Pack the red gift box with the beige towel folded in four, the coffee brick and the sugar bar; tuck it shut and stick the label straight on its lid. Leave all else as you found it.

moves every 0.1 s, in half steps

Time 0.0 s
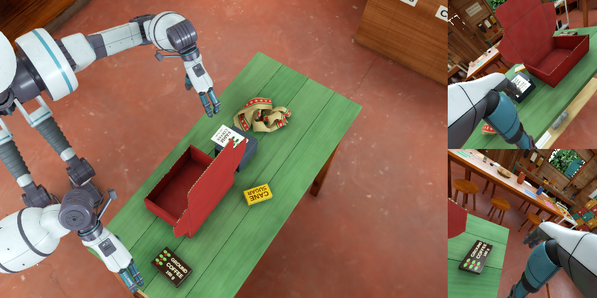C561 R428843345499600501562501421119t521486652i530630654m506630655e307823332 L478858501500600499438500579119t521513652i530370654m506370654e420873599

hold
R500496500 L500496500
R500488500e496480501 L500488500e501494499
R500476500e494462502 L500478500e500484497
R499464501e493450504 L499468501e500474497
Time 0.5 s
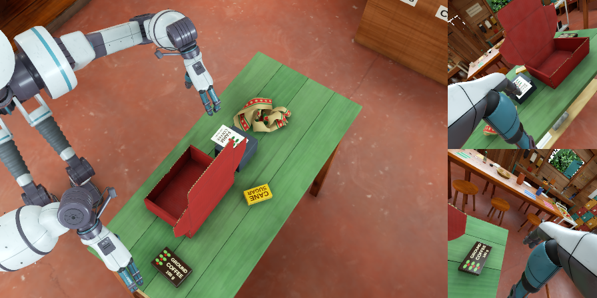C561 R428839345499600500561501421119t521486652i530630654m506630655e307819332 L478854501500600499438500579119t521513652i530370654m506370654e420871598

R499458501e493446504 L499460501e503466497
R500450500e494440505 L500452500e506460498
R500444500499500499500e494436505 L501444499499500499500e510456496
R500446500e494442505 L500446500e510458496
R500456500e496452504 L500458500e506464498
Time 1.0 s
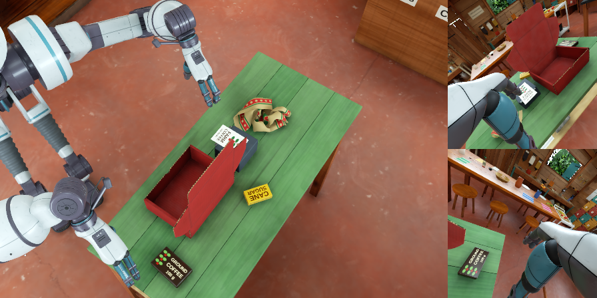C561 R428825345500600500562500421119t521486652i530630654m506630655e305803334 L478841501500600499438501579119t521513652i530370654m506370654e422861598

R500464500e497458505 L500464500e503466497
R500462500e497456505 L500462500e503464497
R500460500e497454505 L500460500e503464497
R500458500e497452505 L500458500e503462497
R500456500e497450505 L500456500e503460497
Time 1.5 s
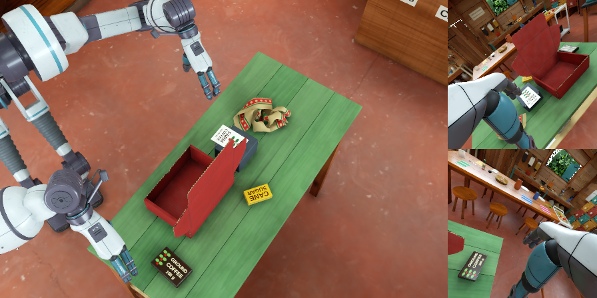C561 R428814345500600500562500421119t521486652i530630654m506630655e304790335 L478830501500600498438501579119t521513652i530370654m506370654e423851597

R500454500e495446507 L500456500e503460497
R500456500e495448507 L500456500e503460497
R500454500e495448507 L500456500e503460497
R500454500e495448507 L500456500e501460499
R499458501e494448508 L500458500e501462499
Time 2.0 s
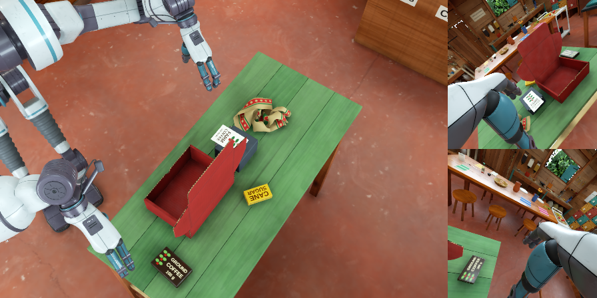C561 R428802345500600500562500421119t521486652i530630654m506630655e303776337 L478818501500600499438501579119t521513652i530370654m506370654e424840596

R499456501e494448508 L500456500e501462499
R500456500e494448508 L500456500e501460499
R501458499e494448511 L500458500e499462499
R500460500e492444512 L500458500e499460499
R500462500e492444512 L500460500e497460500
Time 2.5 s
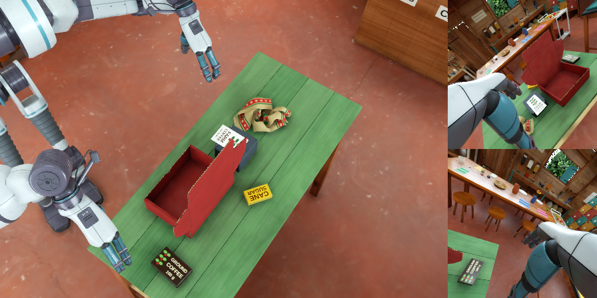C561 R428790345500600500562500421119t521486652i530630654m506630655e301761340 L478806501500600498438501579119t521513652i530370654m506370654e424829596

R500470500e491450514 L499468501e494464500
R500484500e492462512 L499480501e490474501
R501498499501500501500e495478510 Le493486498
R501508499 L501502499501500501500
hold
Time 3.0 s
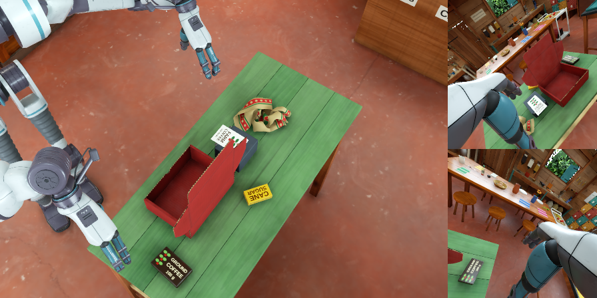C561 R428789345499600501562501421119t521486652i530630654m506630655e300753342 L478803501499600499438500579119t521513652i530370654m506370654e422823596

hold
hold
hold
hold
R501498501501500499500
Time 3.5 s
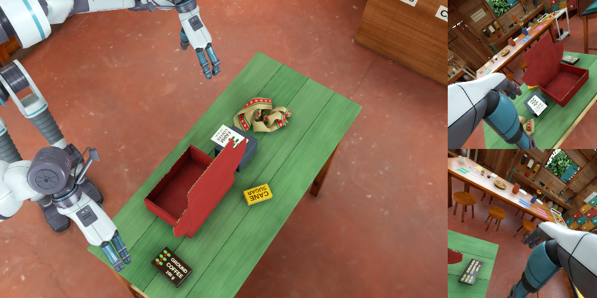C561 R428788345499600501562501421119t521486652i530630654m506630655e300753342 L478803501499600499438500579119t521513652i530370654m506370654e423823596

R504502504503498497500
R504504510507498496500e496500498
R506506516510498494500e493498498
R509506522513496491500e490502498
R510508526518494490500e489506496
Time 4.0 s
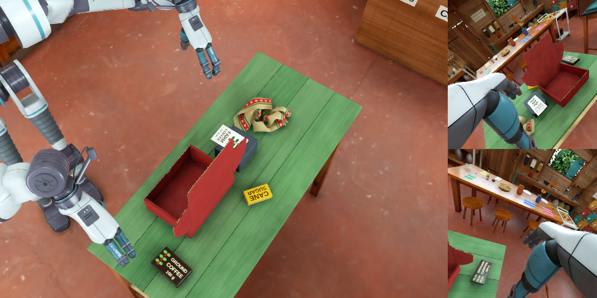C561 R430790350504599510564505423119t521486652i530630654m506630655e299753342 L478803501499600499438500579119t521513652i530370654m506370654e423823596

R511508530522494489500e488508495
R513510536525496486500e485510495
R516504542528496483500e482510495
R514500546532496482500e482512495
R514498549537496481500e478514493
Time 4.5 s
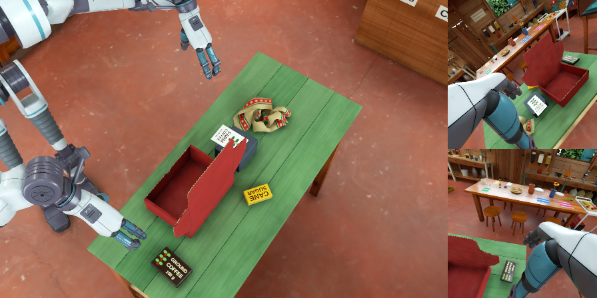C561 R435791362517592535568515428119t521486652i530630654m506630655e295756341 L478803501499600499438500579119t521513652i530370654m506370654e423823596

R512488550540498478500e476512494
R512484553542498479500e476516494
R512474553547500477500e473516494
R511470549551504476500e469520492
R510456542554506474500e466518492
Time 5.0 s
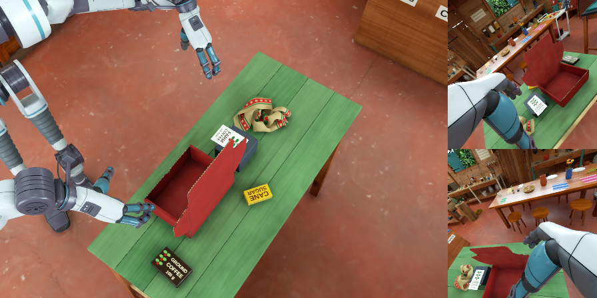C561 R439784377534565568572528437119t521486652i530630654m506630655e289759339 L478803501499600499438500579119t521513652i530370654m506370654e423823596

R508446536558508472500e468520494
R504438526561510473500e465520494
R502430511564512473500e463520495
R500428494568516475500e463524495
R497422479570520473500e462522496
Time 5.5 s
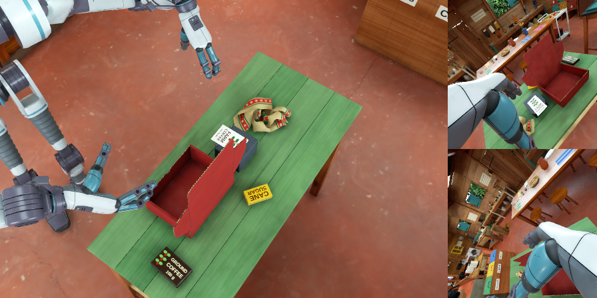C561 R441763381553508584574544449119t521486652i530630654m506630655e280764338 L478803501499600499438500579119t521513652i530370654m506370654e423823596

R493428461571524475500e462524496
R488428441572526476500e460522498
R485438428580526482500e463522498
R482448425596524490500
R481470424609522497500
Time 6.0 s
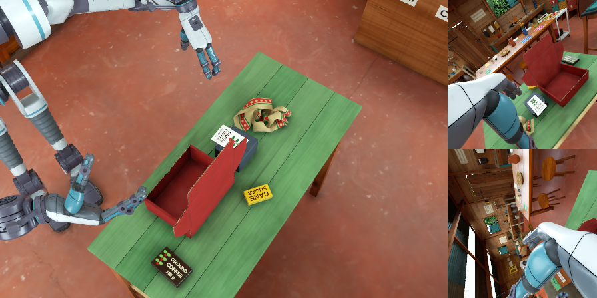C561 R438744363568445549571565474119t521486652i530630654m506630655e270769337 L478803501499600499438500579119t521513652i530370654m506370654e423823596

R481484421613520499500
R476498415613518499500
R467494414612518494500e472512501
R457488412614520490500e472506501
R450490419613518486500e472506501
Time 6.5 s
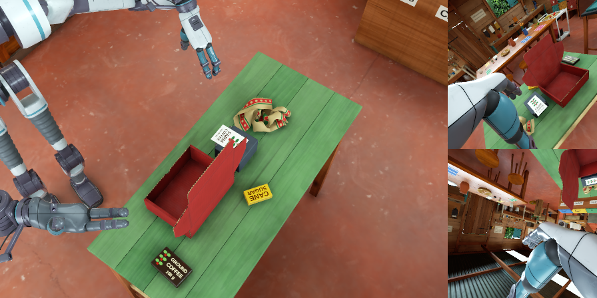C561 R429741336565433464576557533119t521486652i530630654m506630654e263772337 L478803501499600499438500579119t521513652i530370654m506370654e423823596

R448510426610518486500e472508501
R446526436607518485500e473508503
R445540450606520487500e473508503
R443550462601520488500e473508503
R443556478596522488500e476506503
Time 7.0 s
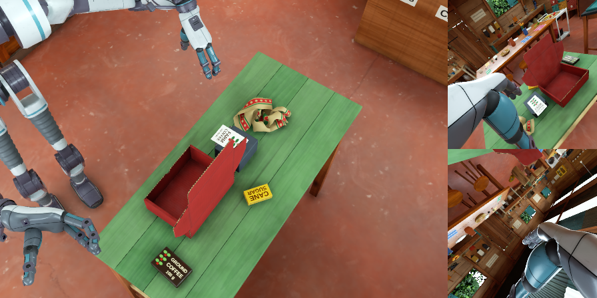C561 R413754319548492412588501548119t521486652i530630654m506630654e254774338 L478803501499600499438500579119t521513652i530370654m506370654e423823596

R444560491593524487500e476504503
R443562502590524490500e476504503
R442562513584524493500e477504504
R442558522578526495500e477502504
R443554529574528496500e480500504
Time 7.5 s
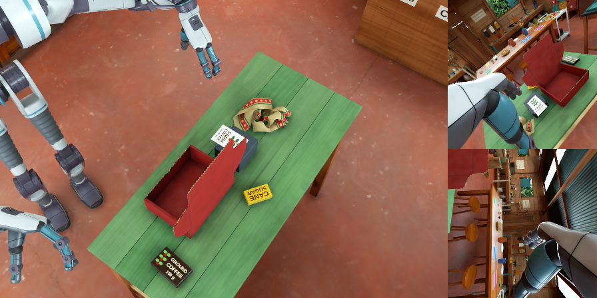C561 R396774323529558424594468511119t521486652i530630654m506630654e247775339 L478802501499600499438500579119t521513652i530370654m506370654e423823596

R445554538570528497500e481502503
R447546539564526500500e481500503
R449542542558526502500e483500502
R449536542551526503500
R451532544546524504500
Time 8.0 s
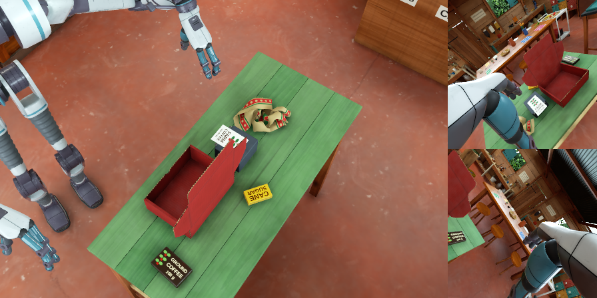C561 R381787336514591460591472470119t521486652i530630654m506630654e242776340 L478803501499600499438500579119t521513652i530370654m506370654e423823596

R454526541542524505500
R457522538538522507500
R462518536534520508500
R467514532528516507500
R470512526522514507500
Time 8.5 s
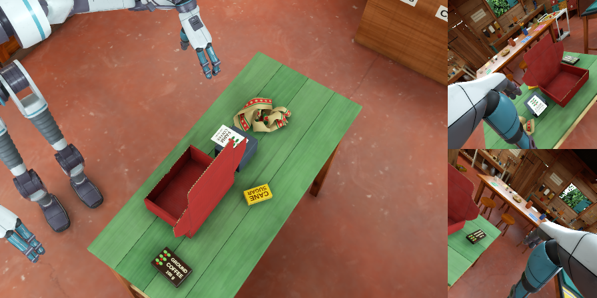C561 R369793347505599489584490447119t521486652i530630654m506630654e238777341 L478803501499600499438500579119t521513652i530370654m506370654e423823596

R475508522519512507500
R479506519515510505500
R484506515510508505500
R488504511507506505500
hold
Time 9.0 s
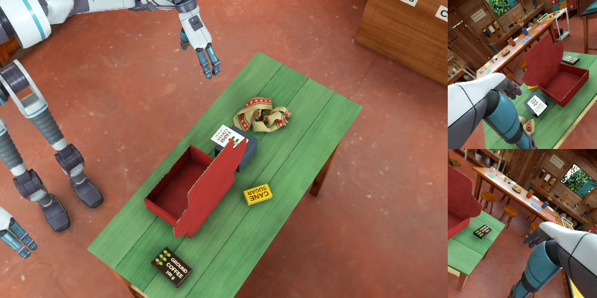C561 R364794352500600500580500440119t521486652i530630654m506630654e237777341 L478803501499600499438500579119t521513652i530370654m506370654e423823596

hold
R500500500
hold
hold
R515540508t500502501i500498501m500498500 L484514464500502500500t500498501i500502501m500502500
R527580516t500505501i500495501m500494500e514534501 L471530427500506500500t500495501i500505501m500506500
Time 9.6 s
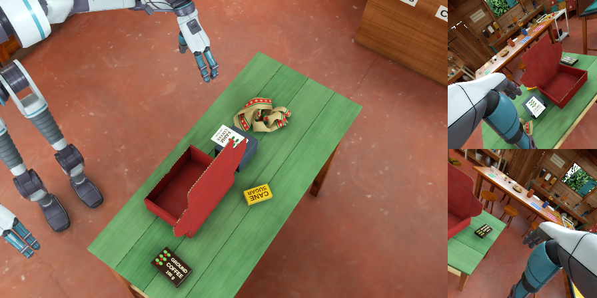C561 R366800354500600500580500440119t522488652i530628654m506629654e238778341 L476805496499600499439500580119t521512652i530372654m506371654e423822595

R533598516501500499500t500508501i500492501m500491500e515542502 L466536410501506499500t500492501i500508501m500509500
R533592516t500510501i500491500m500490500e517544504 L467532409499506499500t500490501i500509500m500510500
R533594519t500510500i500490500m500490500e522548504 L463534410499508499500t500490500i500510500m500510500
R531594520500500500500t500511500i500490500m500489500e524548506 L463534413497508500500t500489500i500510500m500511500
R531594520t500511500i500490500m500489500e525548507 L464534414497508500500t500489500i500510500m500511500
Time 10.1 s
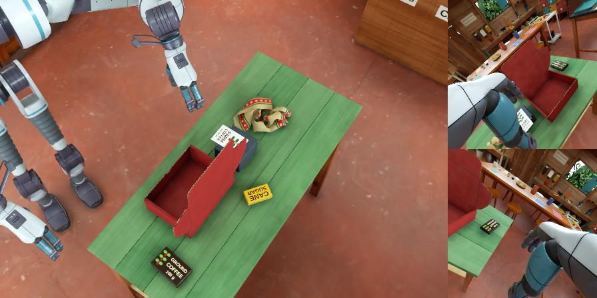C561 R375826359499600501580501440089t522503653i530612655m506613654e243790342 L467814472500600500445499583088t522497653i530388655m506387654e432814592

R531588518t500511500i500489500m500489500e524546509 L466534413497506500500t500489500i500511500m500511500
R523572514t500511500i500489500m500489500e518538508 L466534413497506500500t500489500i500511500m500511500e546454470
R516546510t500510500i500489500m500489500 L467530414497508500500t500490500i500511500m500511500e547452466
R507522505t500510500i500489500m500489500 L471526427t500490500i500511500m500511500e544446469
R503508503t500509500i500489500m500489500 L475524439497504500500t500491500i500511500m500511500e533470465
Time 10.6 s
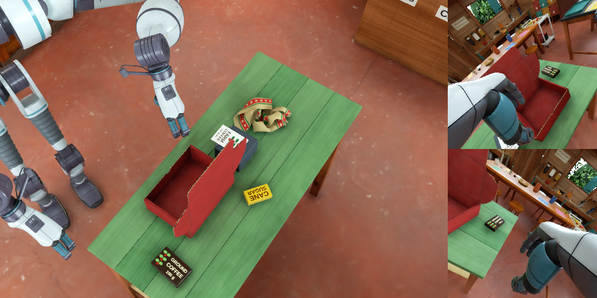C561 R379840361499600500580501440056t522519653i530595655m506595654e248799343 L458822451500600501449499586055t522481653i530405655m506405654e445799585

Rt500509500i500495500m500495500 L477522443497504500500t500491500i500505500m500505500e519532449
Rt500502500i500495500m500495500 L476526433497506500500t500498500i500505500m500505500e512576426
Rt500503500m500497500 L471534422497506500500t500497500
R500500497t500499500i500499500m500499500 L466532413499506499500t500500499i500502500m500501500
Rt500509498i500494498m500497499 L464532411500508500500t500491498i500507498m500503499
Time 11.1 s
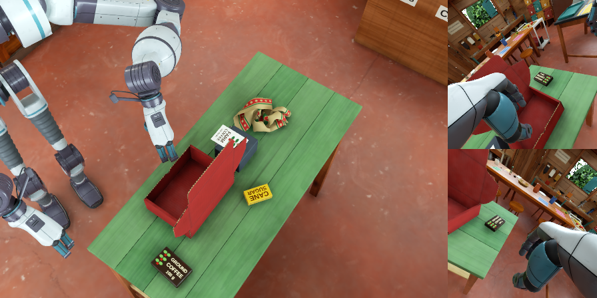C561 R380840361500600500580500440044t522525653i530589655m506589654e248799344 L450830430500600500454500589043t522475653i530412655m506411654e449815564

Rt500502500i500499500m500499500 L464532411500508500500t500499500i500501500m500501500
Rt500503500i500497500 L464532414499506499500t500497500i500502500
Rt499498501i500503501m500501501 L466534413499506499500t500502501i500496501m500499501
L466534413499508499500i500498500
Ri500502500 L475524439
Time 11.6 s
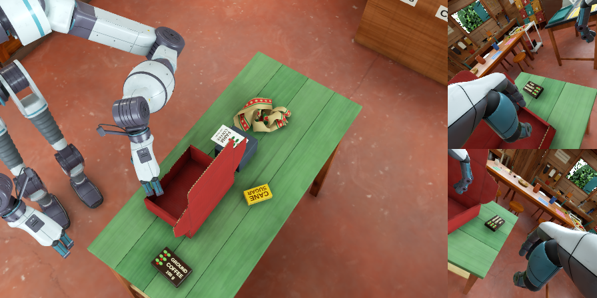C561 R379840361500600500580500440041t521527653i530588655m506589655e248799344 L441839407500600501460499592040t522472653i530412655m506411655e448830537

L489510475
hold
L501498504
hold
hold
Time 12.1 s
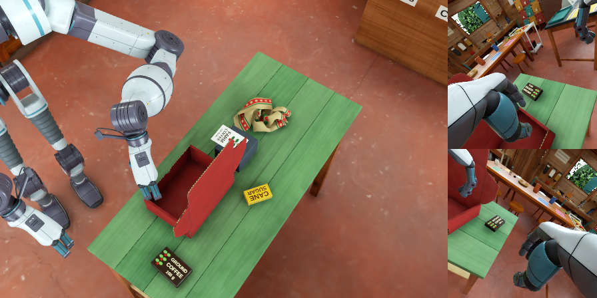C561 R379839362500600500580500440041t521527653i530588655m506589655e248799344 L440839406501600500460500592040t522473653i530412654m506411655e447831534

hold
R500500497
L500500500
R500500500
hold
hold
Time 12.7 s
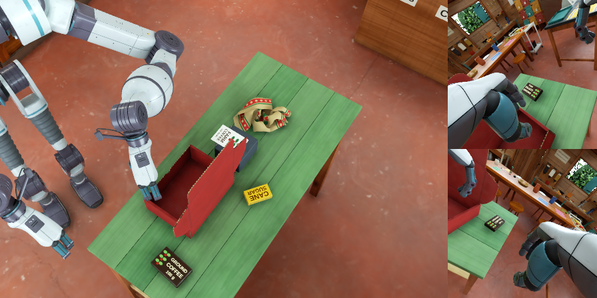C561 R379840361500600500580500440041t521527653i530588655m506589655e248799344 L440839405501600500460500592040t522473653i530412654m506411655e447831534

hold
B500502500
B500504501
B500507502
B500509503
B500512504
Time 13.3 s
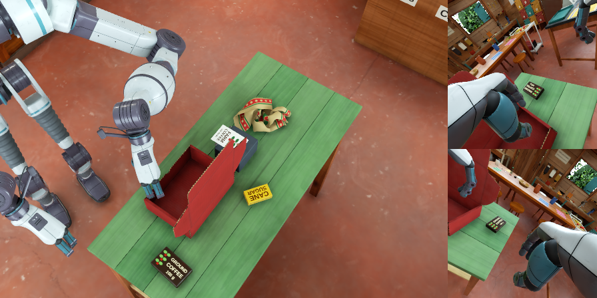C561 R382840363500600500580500440041t521527653i530588655m506589655e251799345 L443839408501600500460500592040t522473653i530412654m506411655e449831536

B500514504
B499517505
B499519506
B500521506
B500523507
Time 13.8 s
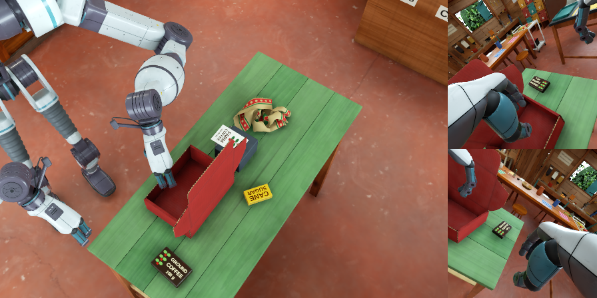C561 R392840371500600500581500442041t521527653i530588655m506589655e261799350 L452839417501600500458500591040t522473653i530412654m506411655e455831545

B500525508
B499527508
B499529508
B499531509
L501500501 B499532510
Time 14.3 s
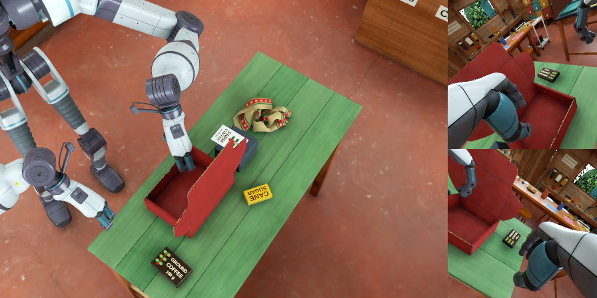C561 R408840383500600500583500445041t521527653i530588655m506589655e277799359 L466839431501600500455500589040t522473653i530412654m506411655e466831560

B499534510
B500535511
B500536511
B499537511
B499538511
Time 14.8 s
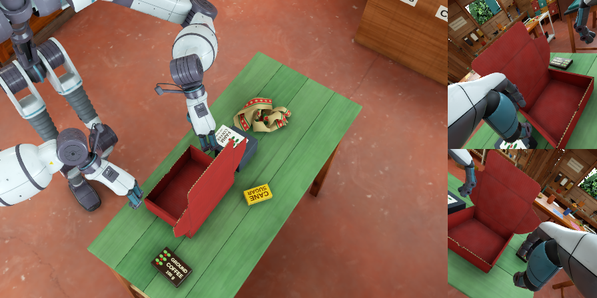C561 R427840400500600500585500448041t521527653i530588655m506589655e298799370 L483839450501600500452500588040t522473653i530412654m506411655e478831579

B499539512
B499540512
B499540512
B499540512
B499540512
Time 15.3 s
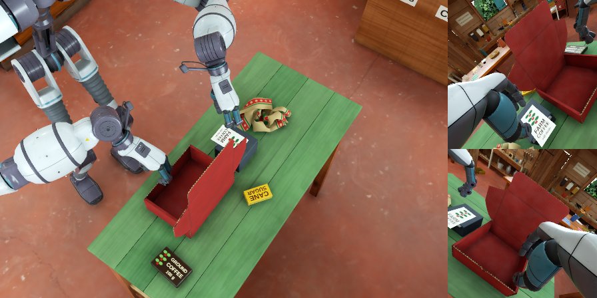C561 R448840420500600500588500452041t521527653i530588655m506589655e320799384 L502839473501600500448500585040t522473653i530412654m506411655e490831601

B499540512
B499540512
B499540512
B499539512
B499538511
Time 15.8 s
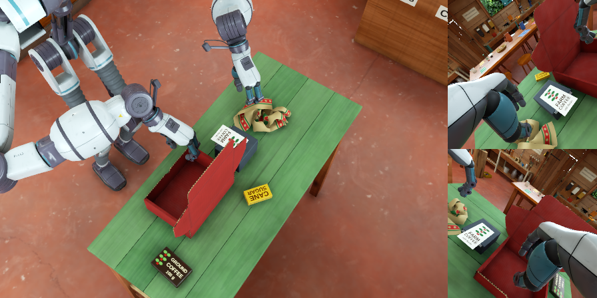C561 R468840441500600500590500456041t521527653i530588655m506589655e342799399 L520839496501600500444500583040t522473653i530412654m506411655e502831623

B499537511
B500536511
B500535510
B499533510
B499532510
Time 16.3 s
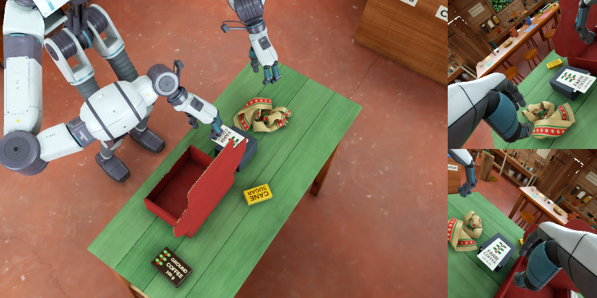C561 R485840460500600500591500460041t521527653i530588655m506589655e361799413 L535840517500600500441500581040t522473653i530412654m506411655e512831644

B499530509
B499529508
B500527508
B500525508
B500523507
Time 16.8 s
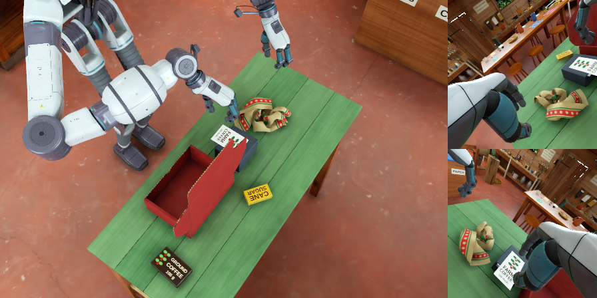C561 R498840476500600500593500463041t521527653i530588655m506589655e375799425 L546839534501600500438500579040t522473653i530412654m506411655e519831660

B499520506
B499518505
B500516505
B500514504
B500511503
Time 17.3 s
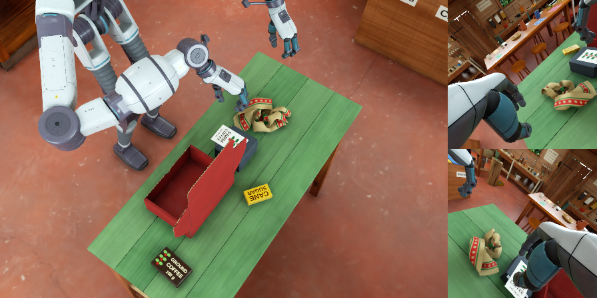C561 R506839486500600500593500464041t521527653i530588655m506589655e384799433 L552839545501600500437500577040t522473653i530412654m506411655e523831671

B500509503
B500506502
B500503501
hold
hold
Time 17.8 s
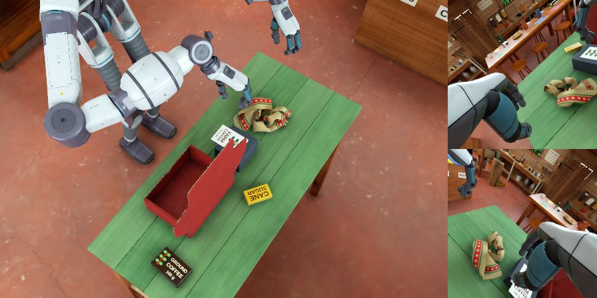C561 R508840489500600500594500465041t521527653i530588655m506589655e387799435 L554839549501600500436500577040t522473653i530412654m506411655e524831674

hold
hold
hold
R489500491516508488500 L486512481500522500500t500497500i500502500m500503499
R477500483534516478500 L473522460500544500500m500502500
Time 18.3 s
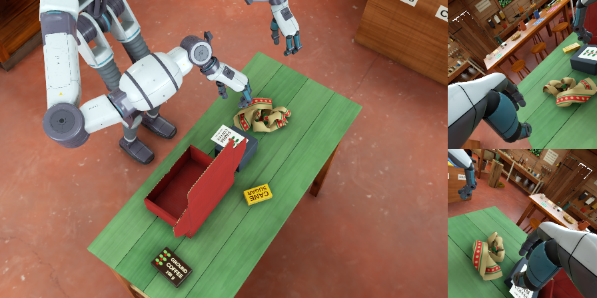C561 R508840489503600505593499463041t521527653i530588655m506589655e383799435 L553840547501600500441500581039t522472653i530412654m506412655e524831673

R469502477543520473500 L465526451499552501500t501487498i500508499m500505499
R470500478544520472500 L463524450499554501500t500498500i500502500m500502500
R474502480543520473500e392502507 L468526451499554501500t500493499i500504499m500503499
R476504481541522471500e397498511 L470528454499554501500t499505501i500498501m500500501
R474506483541522471500 L470528454498554504500
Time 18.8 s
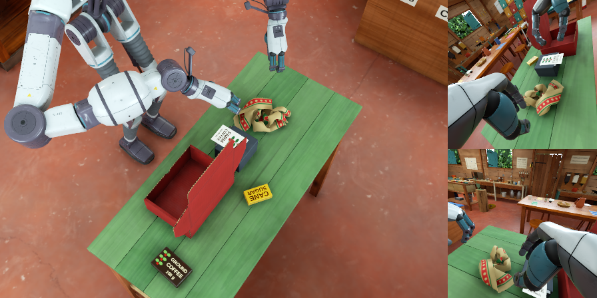C561 R502839484531587538583495444041t521527653i530588655m506589655e355801436 L544847534501600499487501599027t522464653i530417654m506416654e526832666

R471508483544520472500 L468528451498552504500
R473504481544520472500 L466524450499552501500
R474506483540520473500 L468526451499552501500m500500499
R482506492528514481500 L469526453500554503500
R492504497515506490500 L469526453500554503500
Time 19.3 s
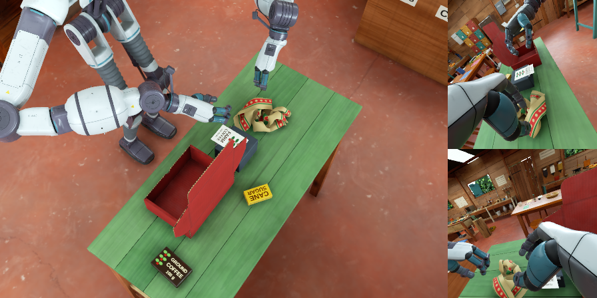C561 R496840481557560556571499430041t521527653i530588655m506589655e335803442 L534855521499600499537502593033t521469653i530415655m506416654e529834650

R499502499507502496500 L469526453499552501500
L469528453500552500500
L468526451500552500500
L468526451501552501500
L468526451501552501500
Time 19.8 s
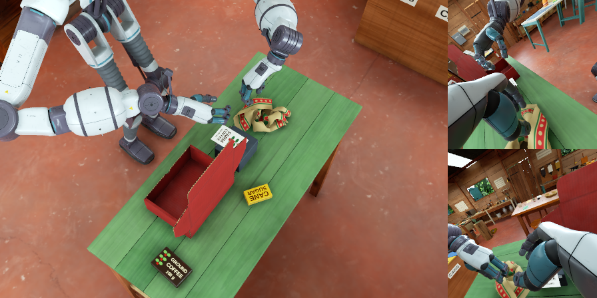C561 R496840481558558558570500429041t521527653i530588655m506589655e334804442 L526862508498600498577503563033t521469653i530415655m506415654e530835628

L468526451500552500500
L467526454500552500500
L470524457500548500500
L482512471500530500500
L494504490
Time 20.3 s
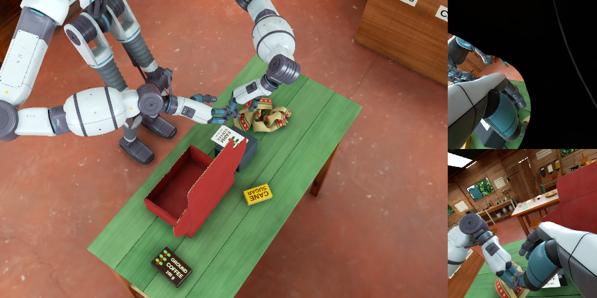C561 R496840481558557558570500429041t521527653i530588655m506589655e334804442 L518868496497600499597504525033t521469653i530415655m506415654e528832607

hold
L501500504500500500500
hold
hold
Le519476507
